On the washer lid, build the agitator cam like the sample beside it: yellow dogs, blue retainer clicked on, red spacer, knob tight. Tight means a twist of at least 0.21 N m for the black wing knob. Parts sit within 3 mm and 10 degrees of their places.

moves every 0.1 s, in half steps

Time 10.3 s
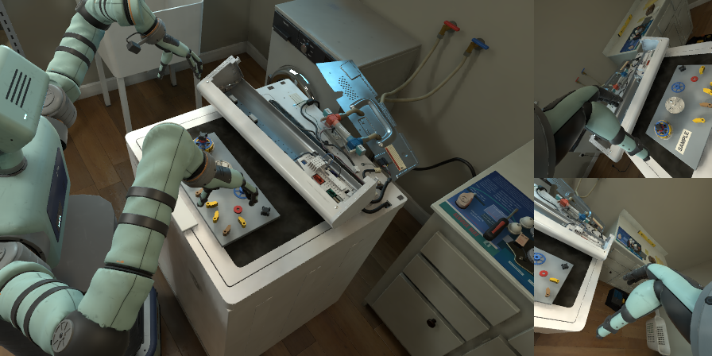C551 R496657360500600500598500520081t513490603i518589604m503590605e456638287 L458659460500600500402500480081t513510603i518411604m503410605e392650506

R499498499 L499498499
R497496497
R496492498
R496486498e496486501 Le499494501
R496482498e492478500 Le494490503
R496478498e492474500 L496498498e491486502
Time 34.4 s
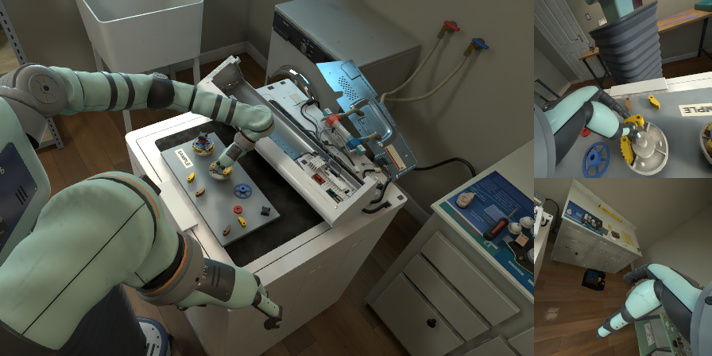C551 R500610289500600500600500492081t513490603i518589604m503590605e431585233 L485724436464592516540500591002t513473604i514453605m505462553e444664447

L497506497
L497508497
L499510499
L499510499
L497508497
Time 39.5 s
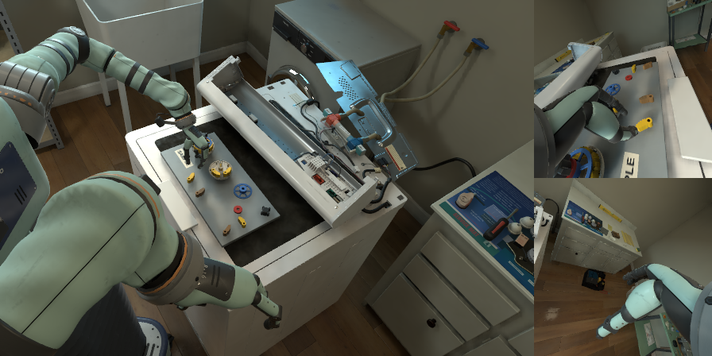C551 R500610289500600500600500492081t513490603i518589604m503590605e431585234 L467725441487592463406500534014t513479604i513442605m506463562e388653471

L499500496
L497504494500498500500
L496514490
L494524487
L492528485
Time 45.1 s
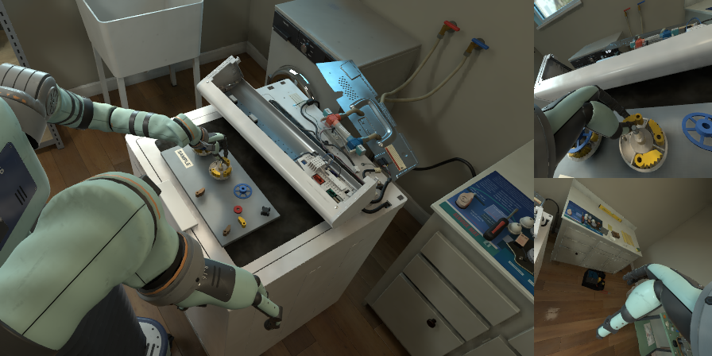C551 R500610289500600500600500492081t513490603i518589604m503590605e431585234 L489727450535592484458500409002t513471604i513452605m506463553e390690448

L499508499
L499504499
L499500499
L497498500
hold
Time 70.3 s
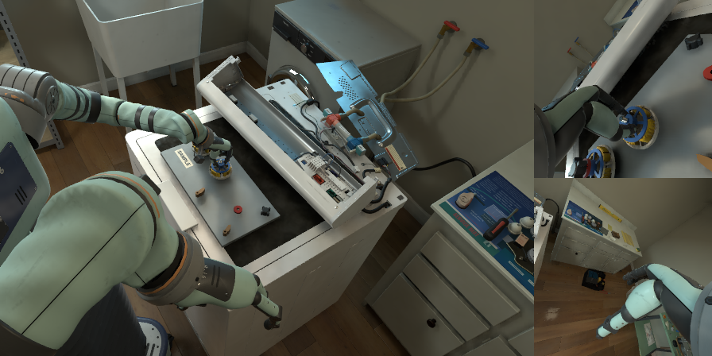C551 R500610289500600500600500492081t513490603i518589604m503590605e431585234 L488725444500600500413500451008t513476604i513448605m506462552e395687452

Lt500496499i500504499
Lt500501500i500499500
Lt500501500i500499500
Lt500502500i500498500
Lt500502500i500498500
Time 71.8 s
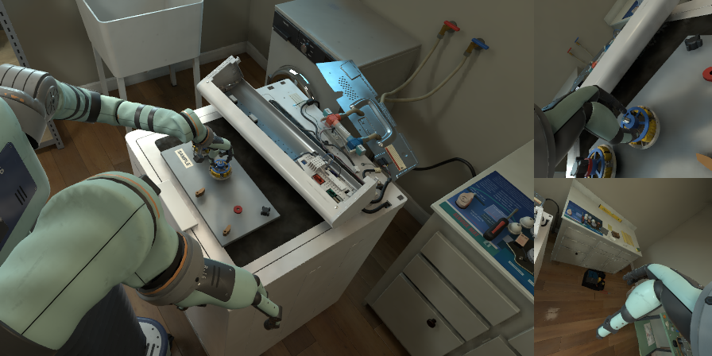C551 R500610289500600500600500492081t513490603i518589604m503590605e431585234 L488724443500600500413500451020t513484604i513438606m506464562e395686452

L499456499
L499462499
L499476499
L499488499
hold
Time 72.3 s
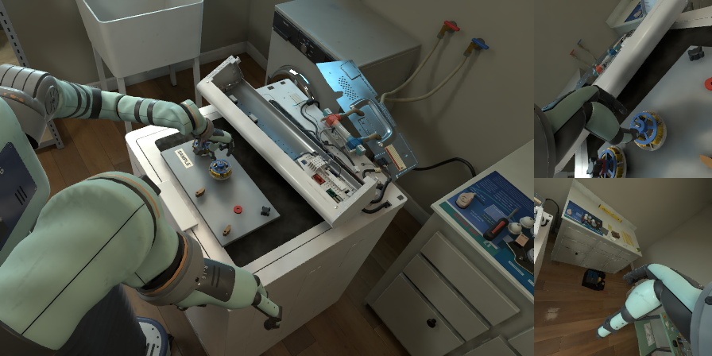C551 R500610289500600500600500492081t513490603i518589604m503590605e431585234 L488716443500600500413500451020t513484604i513438606m506464562e397685453

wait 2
Lt500501500i500498500
Lt500506501i500492501
Lt500516501i500482500
Lt500522499i500478498
Lt500520498i500482497
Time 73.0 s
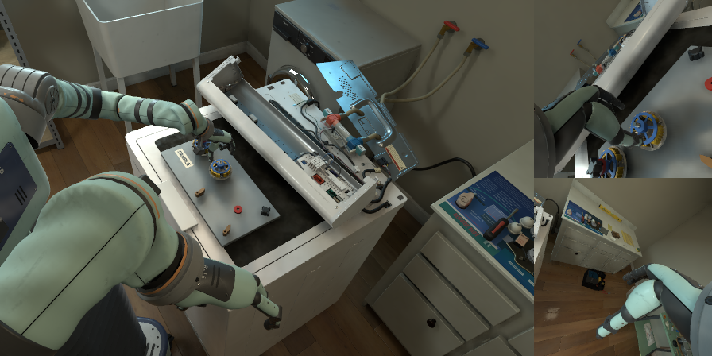C551 R500610289500600500600500492081t513490603i518589604m503590605e431585234 L488716443500600500413500451043t512498605i513421606m506464562e397685453

hold
hold
hold
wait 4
L499498496i500503501
L502500490500502500500t500494501i500511497
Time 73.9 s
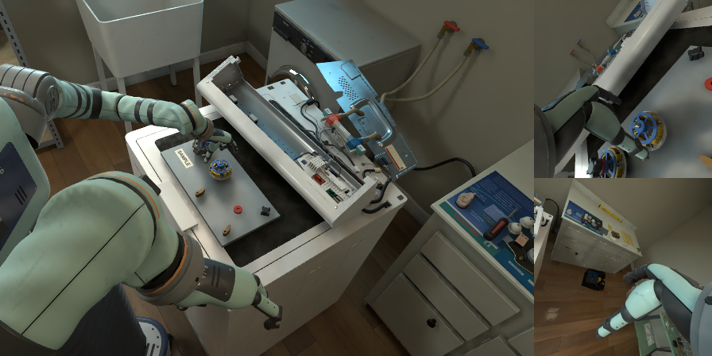C551 R500610289500600500600500492081t513490603i518589604m503590605e431585234 L488717443500600500413500451060t512510603i512412604m506464562e397685453

L508506476500504500500t500491499i500517489
L515514462500508500500t500488494i500514487
L521520449500512500500t501488488i501510491
L526524436500514500500t500489488i500503497
L529526431500516500500t500490492i500503499
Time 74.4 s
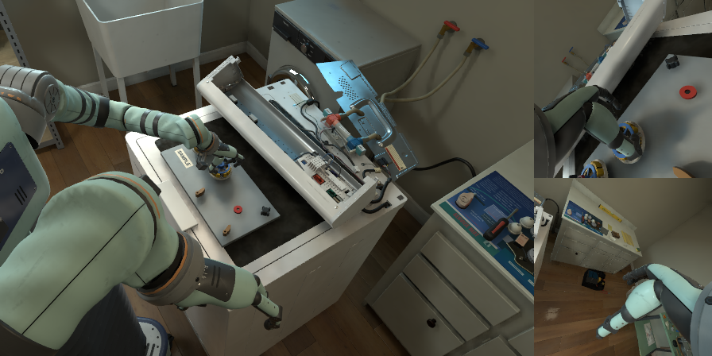C551 R500610289500600500600500492081t513490603i518589604m503590605e431585234 L493722432499600500409499458032t513493594i513433592m506464562e403689449

L529526431499516499500t500496497i501503500
L527526432499514499500t500497499i500503500
L527524435499514499500t500498499
L523520444501514499500t500495499i500504499m500500499
L516516455500510500500t500499500i500501500m499500500
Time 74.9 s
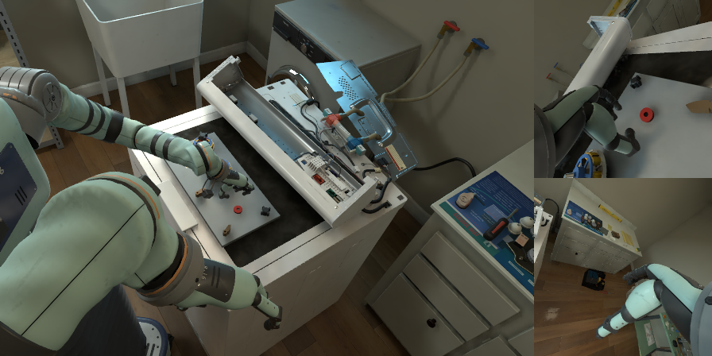C551 R500610289500600500600500492081t513490603i518589604m503590605e431585234 L501729416499600500405499470024t513486591i513436592m506464562e412693440

L508510474499506499500i500499500
L504502486
hold
hold
hold
hold
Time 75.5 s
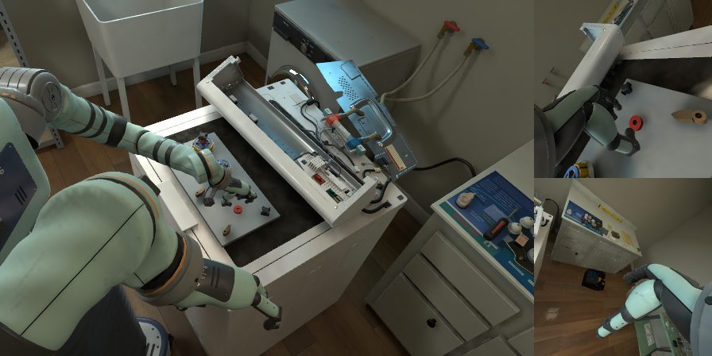C551 R500610289500600500600500492081t513490603i518589604m503590605e431585234 L503731410500600500403500474024t513486591i513436591m505464562e414694438

hold
L497500500
L497504500e504496504
L497514500501502501500
L500522500
L500526500
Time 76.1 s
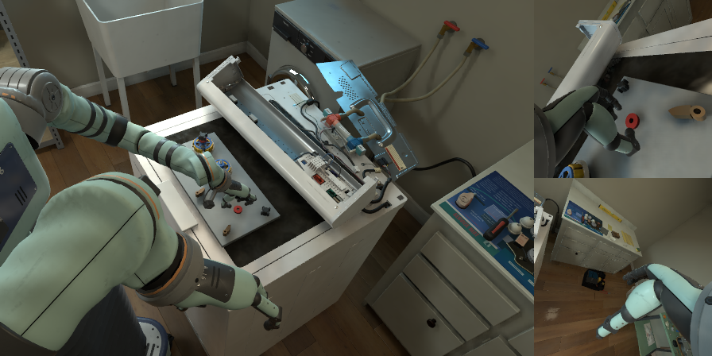C551 R500610289500600500600500492081t513490603i518589604m503590605e431585234 L503735410499600500403499475024t513486591i513436591m505464562e414694439

L497526500t501497500i500503500
L496516498t501495500i501505500
L497506500
Li500505500
Li500505501
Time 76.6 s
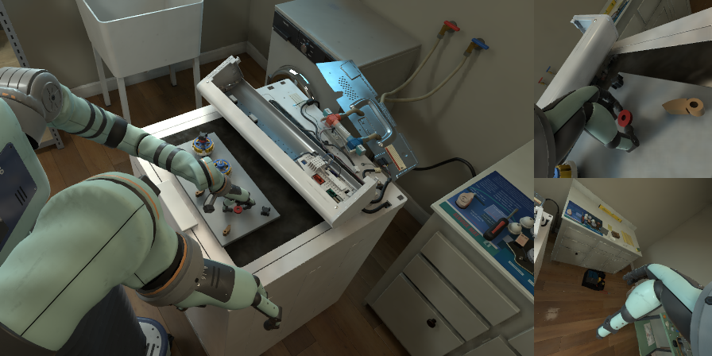C551 R500610289500600500600500492081t513490603i518589604m503590605e431585234 L503739410500600500403500475017t514481591i514441591m505464562e414695438

Lt500498500
Lt500497500i500505501
Lt501496500i501505500
Li500503500
Lt500499499i500502499
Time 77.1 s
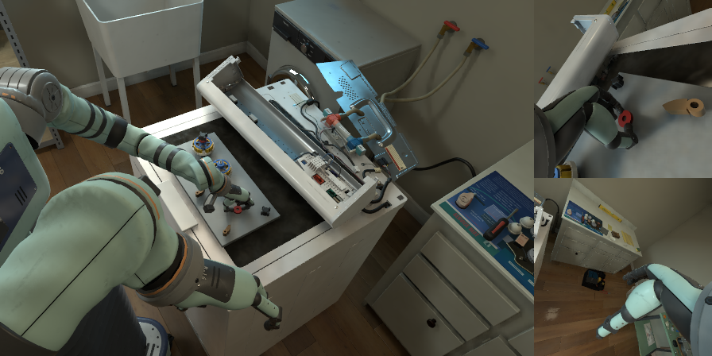C551 R500610289500600500600500492081t513490603i518589604m503590605e431585234 L503739410500600500403500475012t514479591i515445592m505464562e414694438

Lt500497498i501504498m501500498
Lt500495497i501506497m501500497
Lt500495498i501505498
Lt500495498i501507498m500500497
L499496499
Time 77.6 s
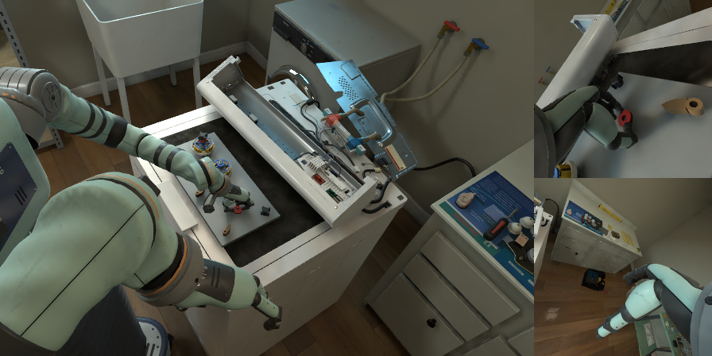C551 R500610289500600500600500492081t513490603i518589604m503590605e431585234 L503739410500600500403500475011t514478590i515445591m506464558e414695438

L499490499t500495498m500500497
L499478501
L497462503
L492446512m500500498
L486436526
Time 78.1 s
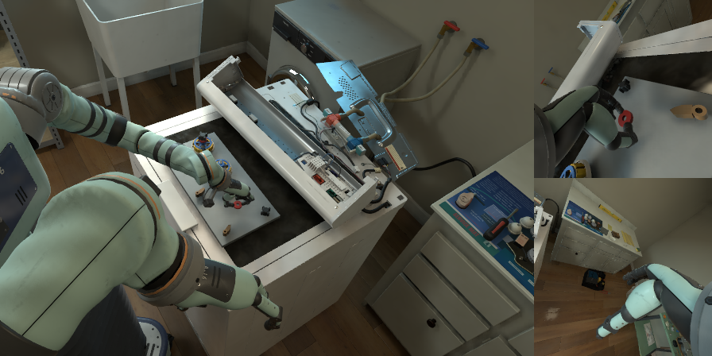C551 R500610289500600500600500492081t513490603i518589604m503590605e431585234 L502732412500600500403500475011t514478591i515445592m506464555e414693440

L475436550
L467444573m500499499
L459458591
L453472600
L457486590
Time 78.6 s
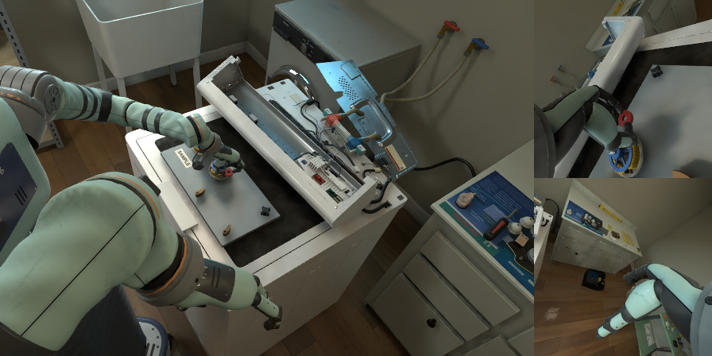C551 R500610289500600500600500492081t513490603i518589604m503590605e431585234 L493719432500600500403500475011t514478591i515445592m506463553e402684454

L467494573
L476502548
L487506525
L494506508
L497504500
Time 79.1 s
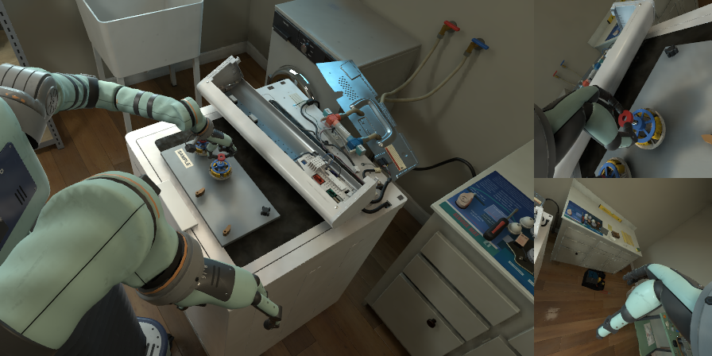C551 R500610289500600500600500492081t513490603i518589604m503590605e431585234 L488720444499600500403500475011t514478591i515445592m506463553e394679458

hold
hold
hold
hold
hold
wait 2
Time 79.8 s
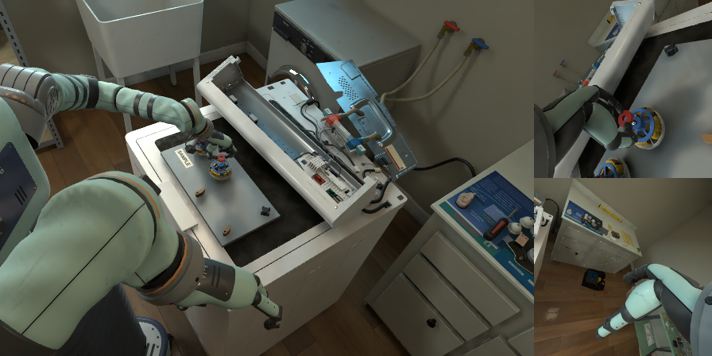C551 R500610289500600500600500492081t513490603i518589604m503590605e431585234 L488721444499600500403499475011t514478591i515445592m506463553e394679458

hold
L496500498499500499500
L496504498
L496506498
L497510497
L499512499
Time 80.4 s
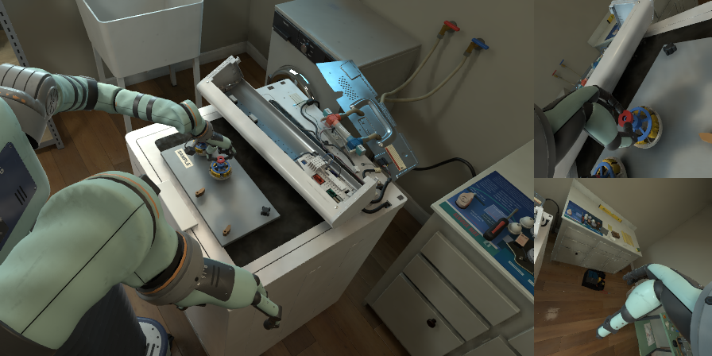C551 R500610289500600500600500492081t513490603i518589604m503590605e431585234 L487723444500600500403500475011t514478591i515445592m506463553e393680457

L499512499
L497510497
L496506498
L497502500
hold
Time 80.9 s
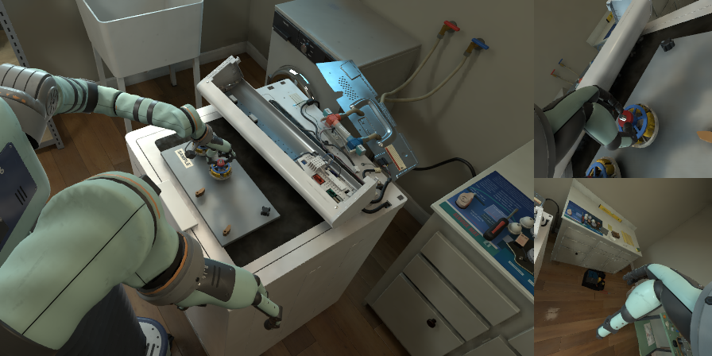C551 R500610289500600500600500492081t513490603i518589604m503590605e431585234 L487726444500600500403500475011t514478591i515445592m506463553e393682456

hold
hold
hold
Lt500498499i501504498
Lt501500500i500501500
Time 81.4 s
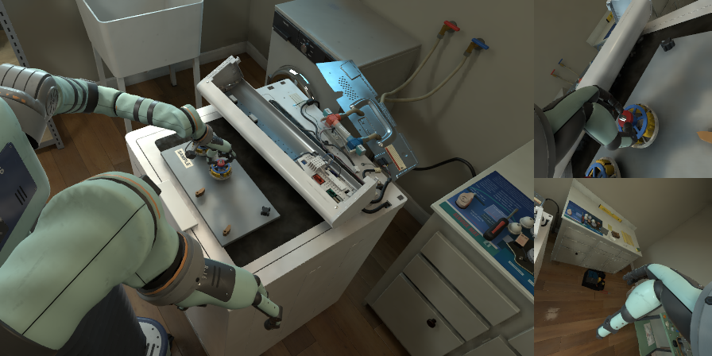C551 R500610289500600500600500492081t513490603i518589604m503590605e431585234 L488726444500600500403500475011t514478591i515445592m506463553e393682456

Lt500501500i500499500
Lt500502500i500498500
Lt499503500i500498500
Lt499503500i499497500
Lt499505500i499494500m500501503
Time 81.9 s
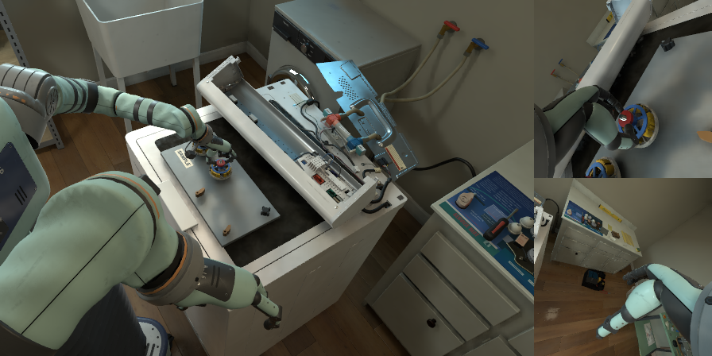C551 R500610289500600500600500492081t513490603i518589604m503590605e431585234 L487726444500600500403500475016t514481591i514442592m506463553e393682456

Lt499503500m500500505
Lm500500505
Lm500500505
L499492499m500500504
L499486499
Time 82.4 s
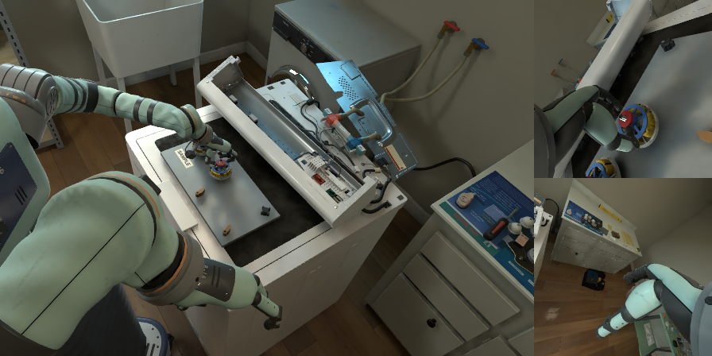C551 R500610289500600500600500492081t513490603i518589604m503590605e431585234 L488726444500600500403500475021t513484591i514437592m506464561e393681456

L499476499
L497462500i500500499
L496460498m500500501
L497470497
L499482499
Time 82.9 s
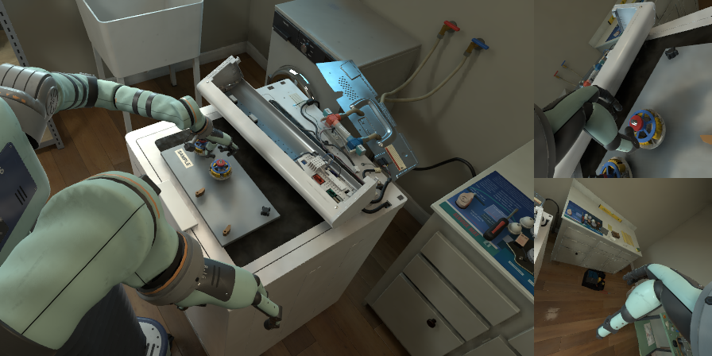C551 R500610289500600500600500492081t513490603i518589604m503590605e431585234 L488718444500600500403500475021t513484591i514437591m506463562e394678459

hold
hold
L499496499
hold
Li500499502
Lt501504506i499494508
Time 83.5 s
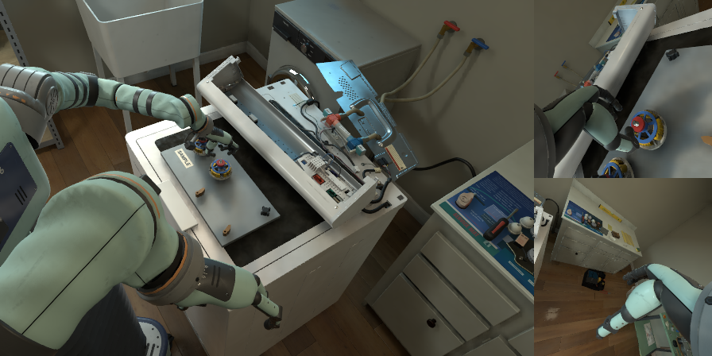C551 R500610289500600500600500492081t513490603i518589604m503590605e431585234 L488717444500600500403500475021t513484591i514437592m506463563e394678459

Lt501513513i498484513
Lt501522512i499480510
Lt500521505i501485504
Lt498513500i501491499
Lt499507499
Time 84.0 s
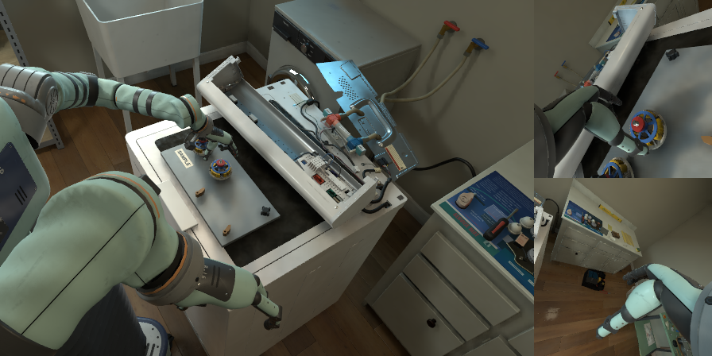C551 R500610289500600500600500492081t513490603i518589604m503590605e431585234 L488717444500600500403500475057t514508604i513414604m506463563e394678459

hold
Lt500501500i500499500
hold
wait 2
L500498494t500499500i500503501
L506498489500504500500t500494501i500512501
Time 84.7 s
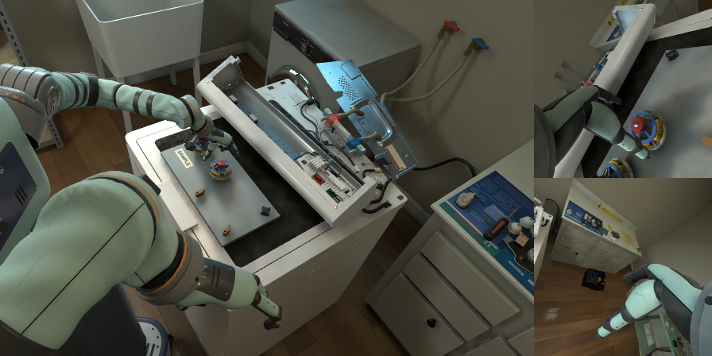C551 R500610289500600500600500492081t513490603i518589604m503590605e431585234 L488718443500600500403500475060t513510603i513413604m506463563e394678459

L521502476500508500500t500488501i500517501
L537504461500514500500t500488501i500514500
L555508445500520500500t500491500i500513500
L566512432500524500500t500494499i500506501
L570512428500526497500t500496498i500505500
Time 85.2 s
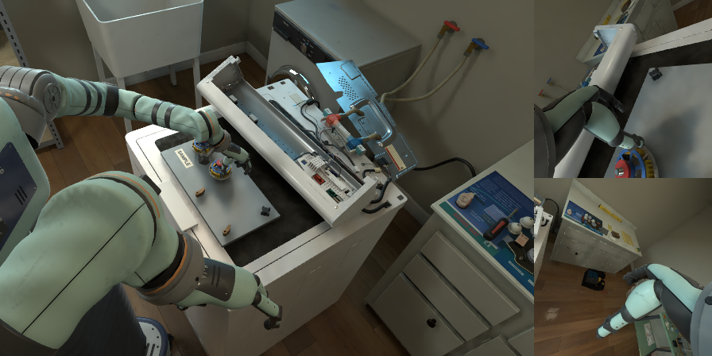C551 R500610289500600500600500492081t513490603i518589604m503590605e431585234 L502721430499600500400499492035t513495605i513434605m506463563e408681455

L570512426500526497500t500491500i500503500
L570512426499526499500t499500500
L567512428499524499500t500496500i501507499m500500499
L557508440499522499500t500497500i500501500m499500500
L545506451499518499500t500496500i500499500
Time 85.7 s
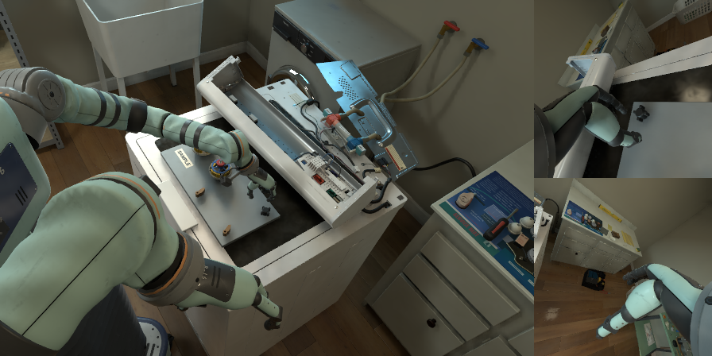C551 R500610289500600500600500492081t513490603i518589604m503590605e431585234 L521725412499600500401499515026t513489605i513439605m505463562e428684444

L527502470500510497500t500495500
L511498488501504499500i500503500
L500498494t500498500i500499500m501500500
L499498499t500499500
hold
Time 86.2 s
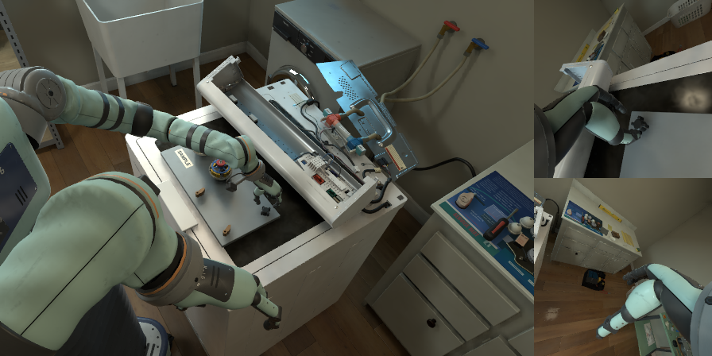C551 R500610289500600500600500492081t513490603i518589604m503590605e431585233 L524726409500600500402500518023t513485605i513437605m506463562e432684441

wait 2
L499498499
L497504500
L497512500500502500500
L497522500
L497526500
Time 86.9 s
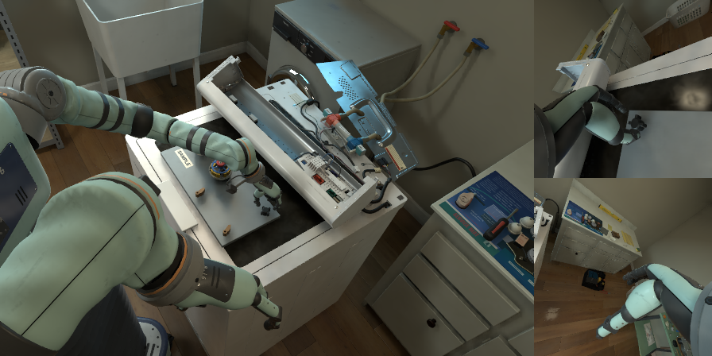C551 R500610289500600500600500492081t513490603i518589604m503590605e431585234 L524729409500600500402500519023t513485605i513436605m506463562e432684440

L497524500t500497500i500502500
L497516500t500495500i500504500
L497508500t500495500i500504500
Lt500495500i500504500
Lt500495500i500504500
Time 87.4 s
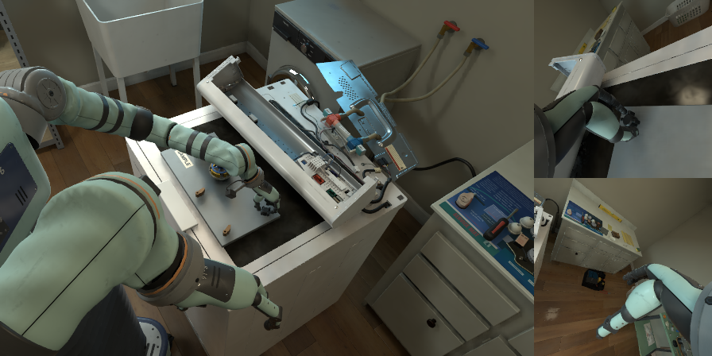C551 R500610289500600500600500492081t513490603i518589604m503590605e431585234 L524734409500600500402500519016t513480605i513440605m506463562e432686439

Lt500495500i500504500
Lt500495500i500504500
Lt500496500i500504500
Lt500495500i500504500
Lt500498499i500501500
Lt500494498i501505499m500500499
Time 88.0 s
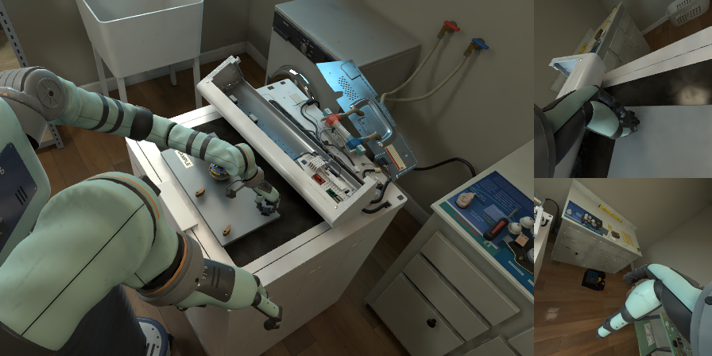C551 R500610289500600500600500492081t513490603i518589604m503590605e431585234 L524734409500600500402500519008t513474605i513445606m506463562e432686439

Lt500490497i501509497m500500497
Lt500490497i501511497
Lt501489497m500500497
L499494499m500500497
L499488499
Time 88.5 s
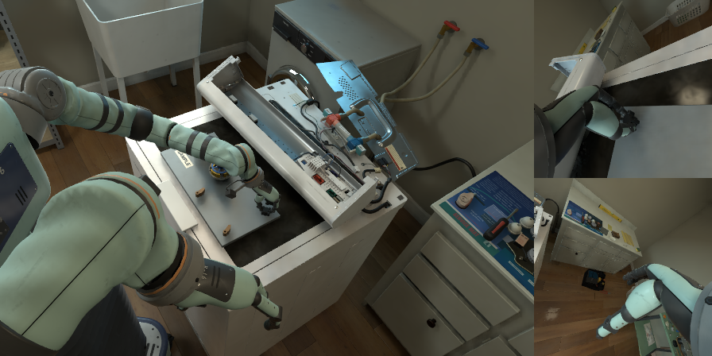C551 R500610289500600500600500492081t513490603i518589604m503590605e431585234 L524733409500600500402500519006t513473604i513446605m506463558e432686439

L497474500i502511497m500500497
L496460501500498500500
L491446505500490500500
L484436512500478500500m500500498
L471436524500458500500
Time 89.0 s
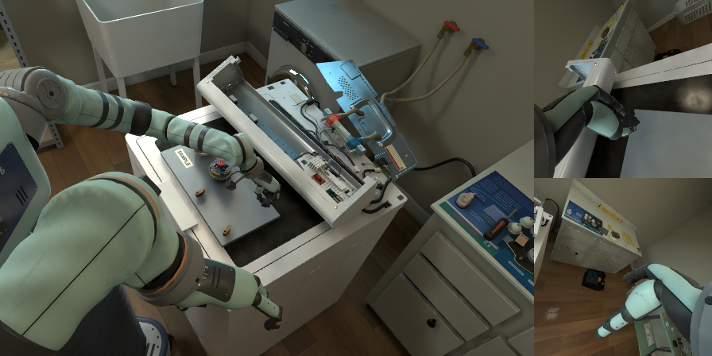C551 R500610289500600500600500492081t513490603i518589604m503590605e431585234 L522722411500600500401500510006t513473604i513446605m506463555e431683442

L460444536500440500500
L450458546500426500500m500499498
L445472550501416501500
L444486551501412501500
L444496551501412501500
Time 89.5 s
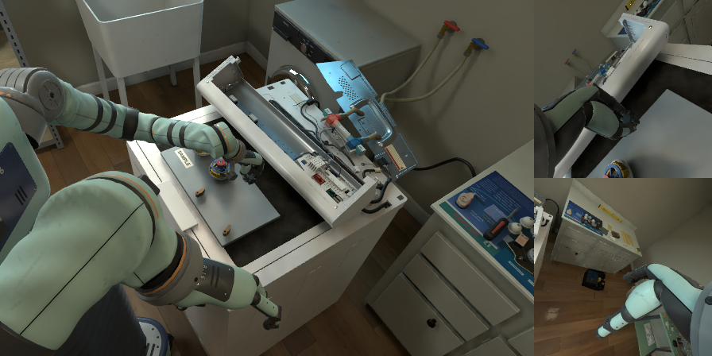C551 R499610289500600500600500492081t513490603i518589604m503590605e431585234 L509713423501600499417500444007t513473604i513446605m506462553e423690439

L444498551501412501500
L444498551501410501500
L444498551503412503500
L444500548503414503500
L448500541503424503500
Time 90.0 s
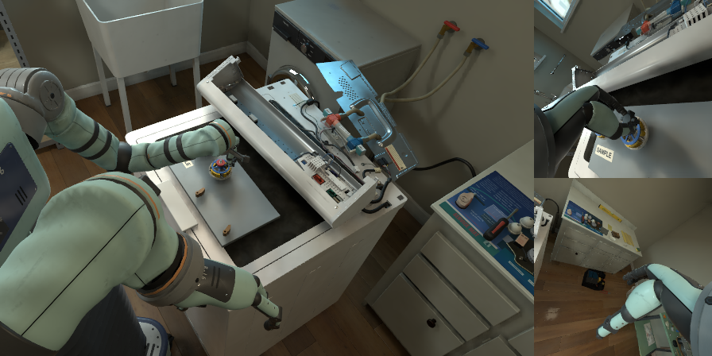C551 R500610289500600500600500492081t513490603i518589604m503590605e431585234 L494712437501600498486499401007t513473604i513446605m506462552e423701416

L457502533503438503500
L472506523503458503500
L484508512503478503500
L491506505501490501500
L496506501
